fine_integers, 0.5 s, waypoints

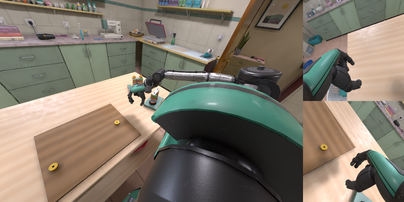R 361 -455 899, 0 -1 -100, 98 20 -1, 43, tips 15 18 124, 24 75 125, 6 76 125, -10 40 66, -21 39 59. L 549 303 1001, 0 -26 -97, -100 0 0, 31, tips 15 -15 124, 15 -79 125, 6 -44 74, -10 -40 66, -21 -39 60. Base. Head -61 36. Camera 102 -77 1295, 31 -71 -63, -87 -49 12
36081,-45501,89855,19889,24296,-125,4304,1516,1758,12433,2376,7509,12528,629,7615,12503,-976,3995,6577,-2129,3853,5927,54934,30262,100068,20855,-20823,2729,3088,1468,-1515,12407,1530,-7855,12503,629,-4351,7428,-957,-4041,6555,-2119,-3929,5954,0,0,0,-10631,6235

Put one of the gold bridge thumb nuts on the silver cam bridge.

39084,-33286,85403,18686,25257,48,3677,1516,2050,12436,2373,7393,12529,628,7325,12503,-980,3986,6569,-2075,3870,5869,54957,30275,100056,20850,-20820,2734,3121,1468,-1515,12403,1527,-7858,12500,630,-4352,7438,-960,-4047,6556,-2118,-3949,5925,4,-11,0,-10604,6229
